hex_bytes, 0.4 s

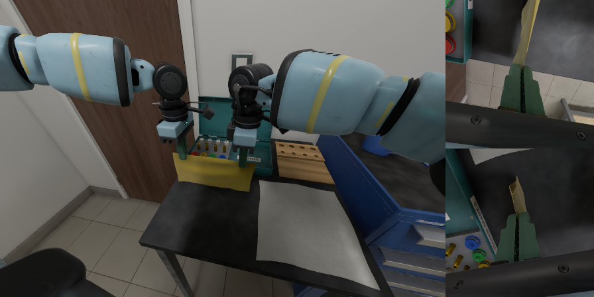R 56 276 320, 0 100 1, -20 1 -98, 2. L -119 276 356, 0 100 0, -21 0 -98, 2. Base. Head 20 36. Camera 413, 0 58 81, 100 0 0

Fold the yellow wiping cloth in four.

8027F97FB800800800F8D7FC7EF7F8800800800F93800800800800800
